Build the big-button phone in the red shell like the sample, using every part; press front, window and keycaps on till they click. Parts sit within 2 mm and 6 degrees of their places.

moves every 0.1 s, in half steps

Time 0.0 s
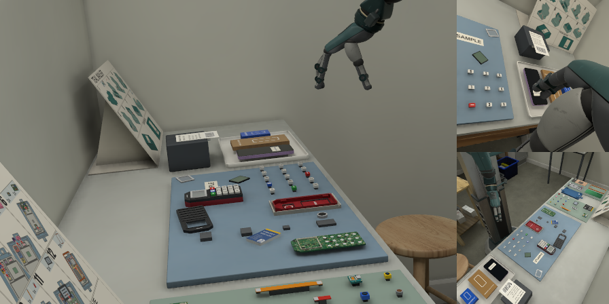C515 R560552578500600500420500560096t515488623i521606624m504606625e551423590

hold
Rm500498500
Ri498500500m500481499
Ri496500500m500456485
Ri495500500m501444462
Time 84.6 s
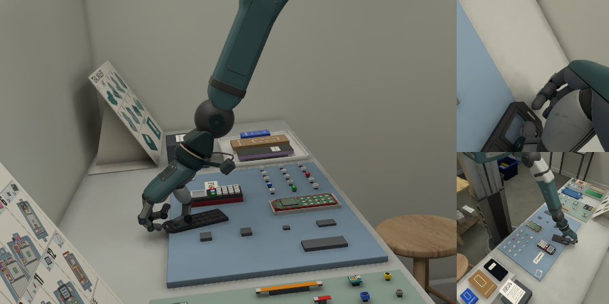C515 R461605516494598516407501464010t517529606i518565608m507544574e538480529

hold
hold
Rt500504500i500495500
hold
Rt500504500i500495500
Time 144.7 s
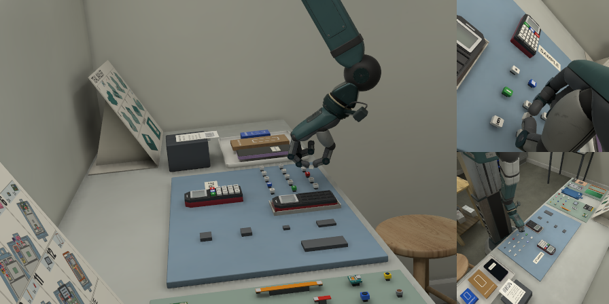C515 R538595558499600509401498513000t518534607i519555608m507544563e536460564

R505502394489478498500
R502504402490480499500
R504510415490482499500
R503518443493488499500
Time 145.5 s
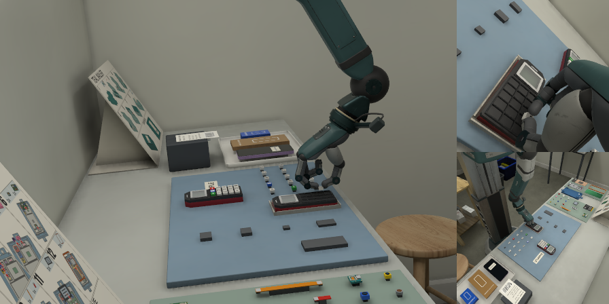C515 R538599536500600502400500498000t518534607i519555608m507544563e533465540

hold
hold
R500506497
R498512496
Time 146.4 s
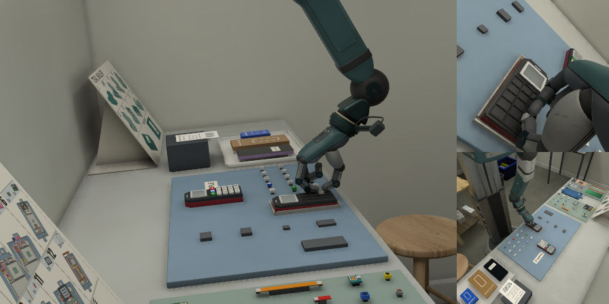C515 R538600536500600501400500497000t518534607i519555608m507544563e534466539

Rt500499500i500501500
Rt500496500i499503500
Rt500494500i499506500
R500500500500500500500t500493500i499510500m500499505
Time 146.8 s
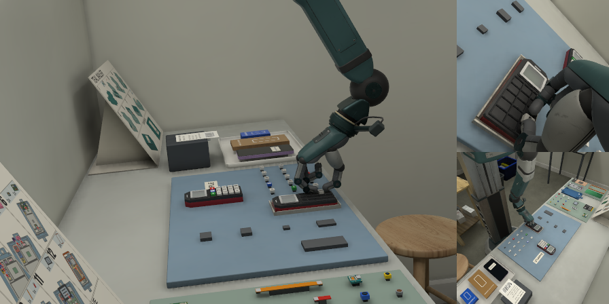C515 R538601536500600501400500497003t518532607i519556608m507544563e534466539

Rt500497500m500500506
Rm500501507
Rt500501500m500500506
Rm500499505
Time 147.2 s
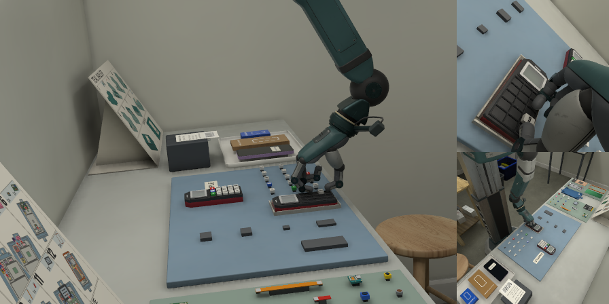C515 R538601536500600501400500497012t518528607i518565608m507544570e534466539

R500498500
R500494500
R500492500m500500501
R500490500499500501500
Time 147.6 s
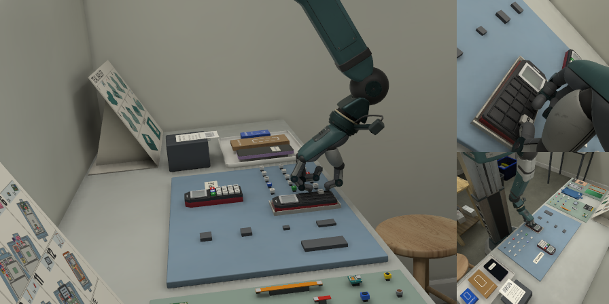C515 R538600536500600501400500497011t518528607i518566608m507543574e533465539

R496490499499500504500
R487494499499502510500
R482498499498502514500
R484502499499502513500
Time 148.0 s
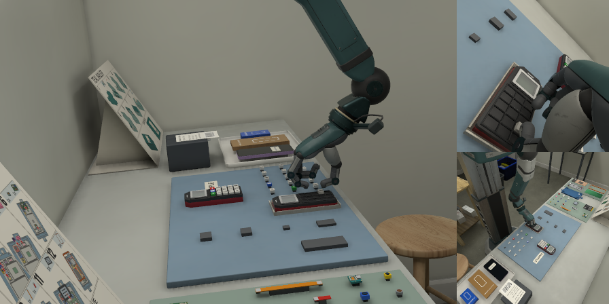C515 R535598536493600500400493499011t518528607i518566608m507543574e533466539

R489506498499500510500
R493514499
R499522499
R503526500
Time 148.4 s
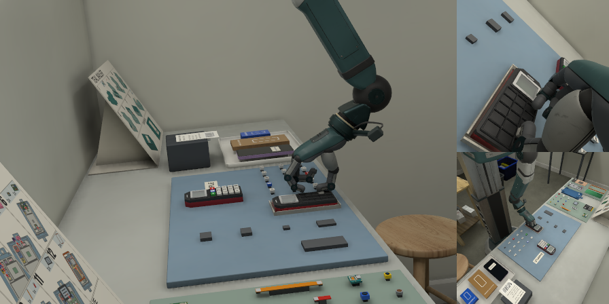C515 R534600535489599500401489499010t517529605i518566608m507543574e534470539

R500528500
R496526502
Rt501496506
R493522499t501495508
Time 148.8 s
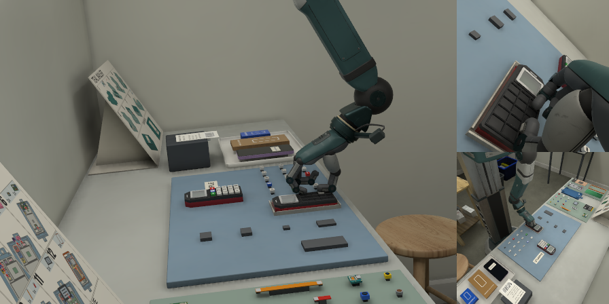C515 R535601535490599500401490499008t517532601i518566608m507543574e535471539

Rt500494508
R493520499t500492508i500502500
R493512499t500491509
R494498500t501490509
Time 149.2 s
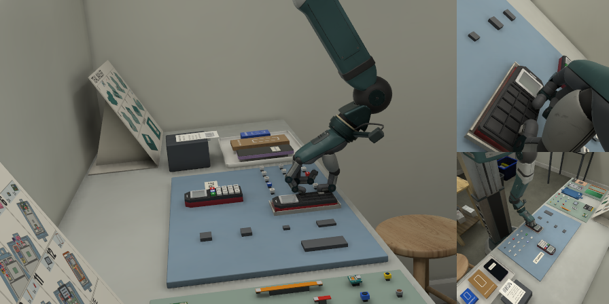C515 R534601535490599500401490499010t517530603i518567608m507543574e534470539

R496482504500502503500t501490508
R499468510t500491506
R497468533503508503500t500498501
R490480559506514500500t500504497
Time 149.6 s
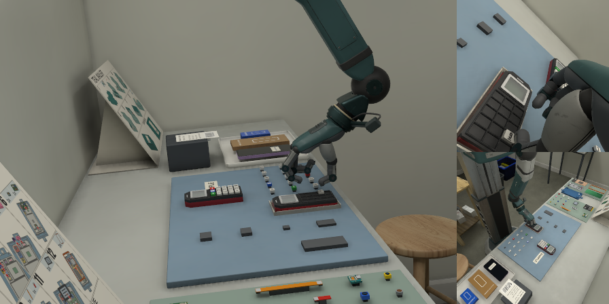C515 R533596537489599501401489500020t518520611i518567608m507543574e533465543

R484492580507518498500t500506495
R482498594508520497500
R482500600510520495500
R482500603510518495500
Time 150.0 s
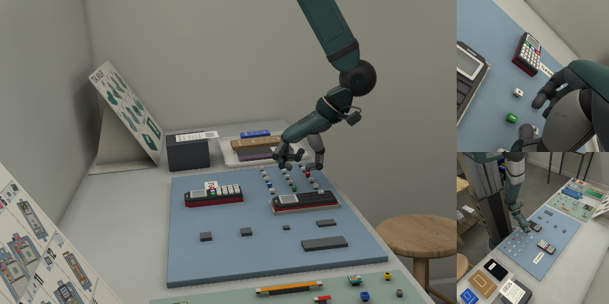C515 R530594558492599508402491515014t518526607i518567608m507543574e535461560

R482500603508518494500
R482500603508516494500
R482500603508514494500
R484502601508512494500
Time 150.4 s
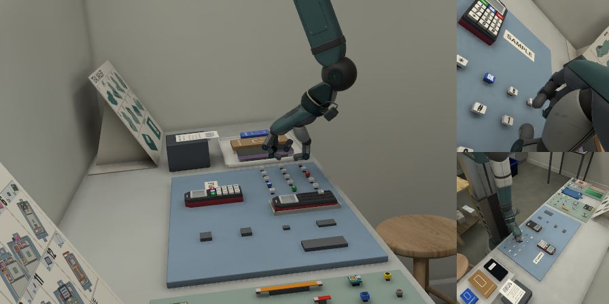C515 R526594580498599515404494526014t518526606i518568608m507543574e540457576

R486508590507510495500
R488518576504508496500
R491530551503506497500
R496536529
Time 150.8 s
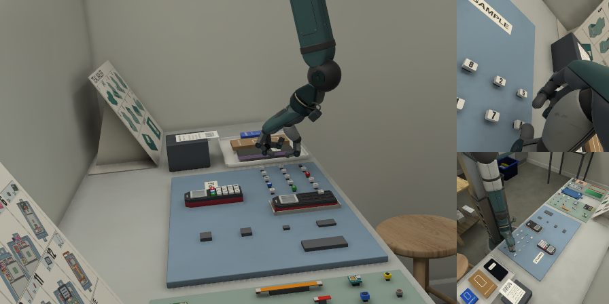C515 R523597595502598518405496532014t518526606i518568608m507543574e545459584

R499534513501500499500
R502526504
R501514501
hold
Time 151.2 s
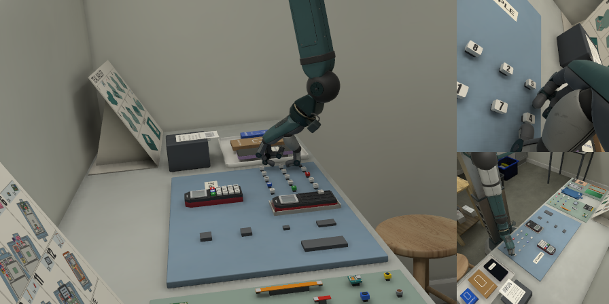C515 R523604598503598519406497533014t518526606i518568608m507543574e546465585

hold
Rt500503500i500495500
hold
Ri500495500
Rt500503500i501495500
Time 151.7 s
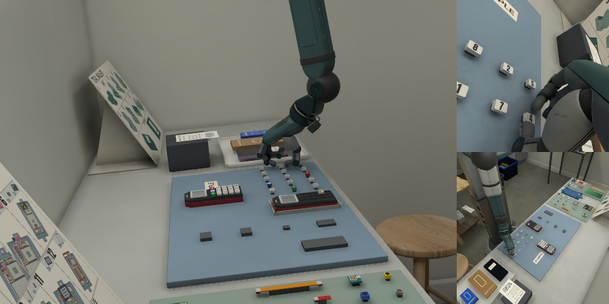C515 R523604598503598519406496533009t518529607i518563608m507543574e546465585

Rt500503500i501495500
Rt500503500i501495500
Rt500503500i500495500
Rt500503500i500495500
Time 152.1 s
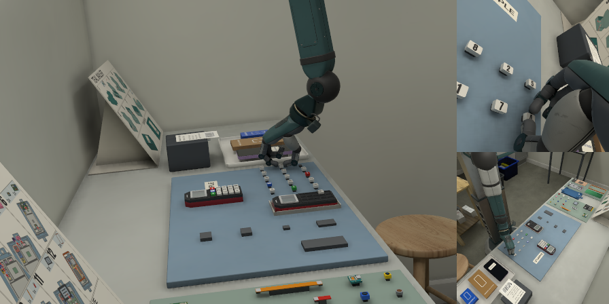C515 R523604598503598519406496533003t518532607i519557608m507543574e546465585

Rt500503500i500495500
Ri500497500
Rt500501498i500498498
Rt501503497i501496496m500500497
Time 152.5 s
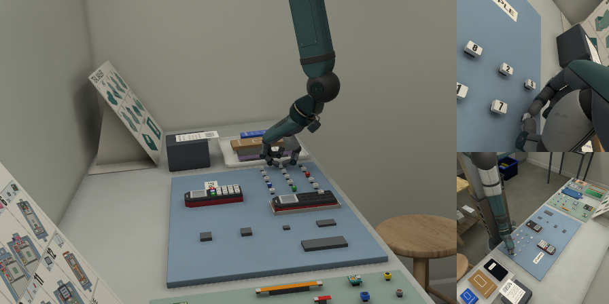C515 R523604598503598519406496533000t517534607i519555609m507543574e546465585

R501500499t501505497i502495496
R501488499i501495497m500500497
R501476496t500504498m500500497
R503464479499500501500t500505498i500493497m500500497
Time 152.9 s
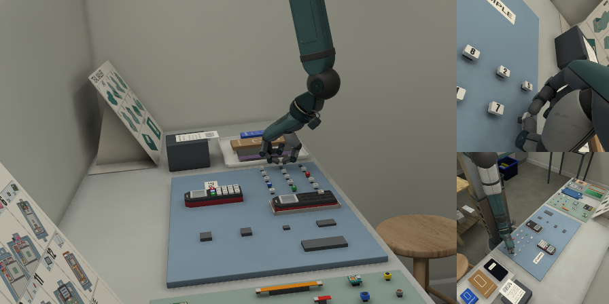C515 R523601597503598519405496532000t518534606i519555608m507543570e546462585

R506458457496498502500m500500497
R514470431493494502500
R517486413492492503500t500506497m500500497
R518494403490490502500
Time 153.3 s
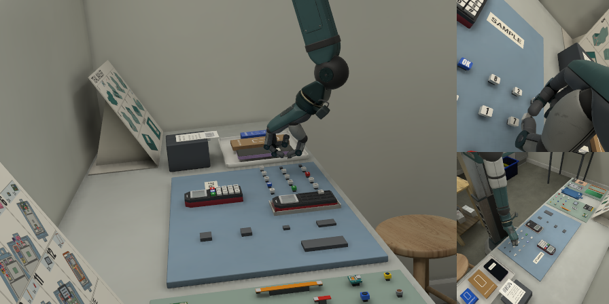C515 R526595583500599514404496529000t518534607i519554608m507543567e541457578

R518498400489488501500
R516502399489486501500m500500497
R518502397489486501500
R518500397489484501500
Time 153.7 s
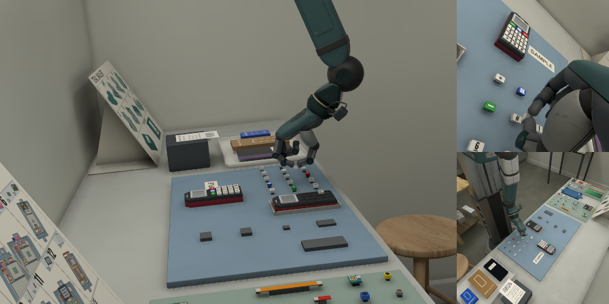C515 R530595561498600506402497520000t518534607i519554608m507543564e535458563

R518500397489482501500m500501499
R519502396490480499500
R516502396490480499500
R514504407490482499500
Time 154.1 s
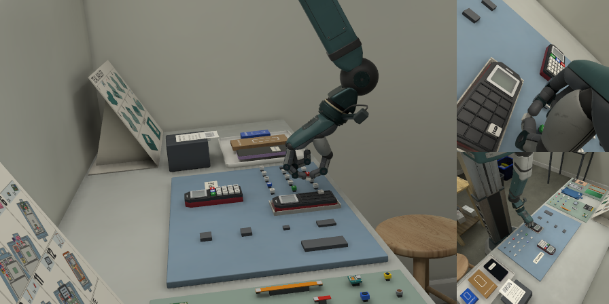C515 R533595542498600500400498507000t518534607i519554608m507544563e533460543

R515510421491484498500
R510518447494490497500
R504522474
R501514490497498500500
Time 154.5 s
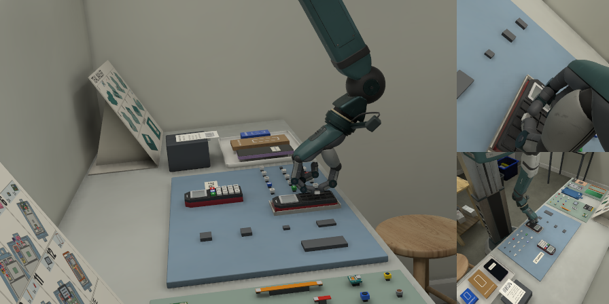C515 R535598528500600495400500498001t518534607i519554608m507544563e533463532

hold
hold
R499500499500500500500
hold
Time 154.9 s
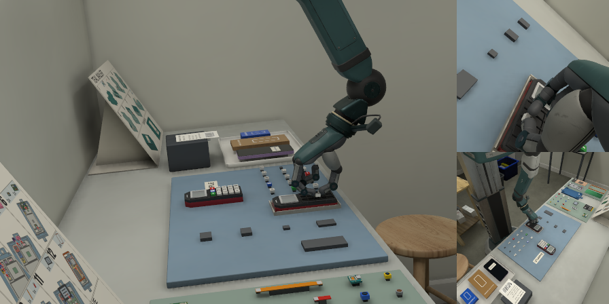C515 R535599527500600494400500497001t518534607i519554608m507544563e534464532

R500504500
R500510500
R500508500
hold
